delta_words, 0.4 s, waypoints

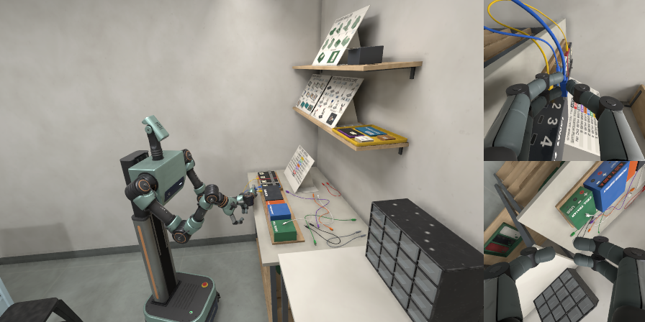R -43 731 1118, 61 75 26, 36 -55 75, 22, tips 0 -20 129, 12 19 131, -12 19 131. L 25 895 1723, 19 18 96, 9 -98 16, 3, tips 0 10 145, 12 -10 146, -12 -10 147. Base. Camera 1800, -3 35 93, 100 8 0

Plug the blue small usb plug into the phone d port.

R right 0 tipaway 0t500500500i500500500m500500500 L right 6 down 29 away 6 tipaway 1 close 3t500487494i500511496m500511495 B500500500
